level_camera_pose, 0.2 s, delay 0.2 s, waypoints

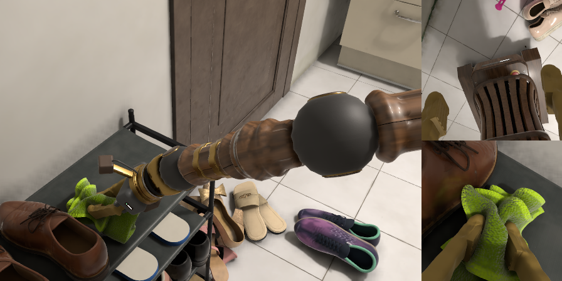R -185 635 546, -74 65 17, 22 0 97, 16. L 123 543 93, 1 100 0, -20 0 98, 100. Camera 1203, 2 65 76, 100 -4 0
R454659386426565517522500597016 L531636273501600500480500598100

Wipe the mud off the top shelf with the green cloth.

R452663386425564517522500598008 L531636273500600500480500598100
